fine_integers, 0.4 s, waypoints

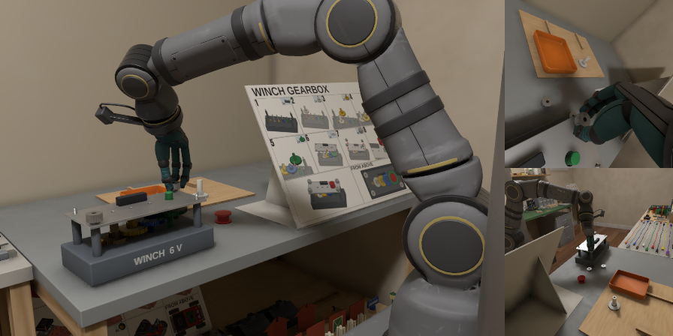R 511 94 102, -1 1 -100, 49 -87 -2, 20, tips 12 22 104, 20 54 106, 6 56 105. Base. Camera -160 508 290, 73 -65 -20, -67 -75 -1
51072,9425,10184,-30233,-7956,60,2006,1220,2236,10431,2035,5382,10565,560,5623,10550,0,0,0

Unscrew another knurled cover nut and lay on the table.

51006,9446,10160,-29054,-11894,18,1692,1225,2414,10421,1963,5017,10517,562,5258,10558,37,-17,8
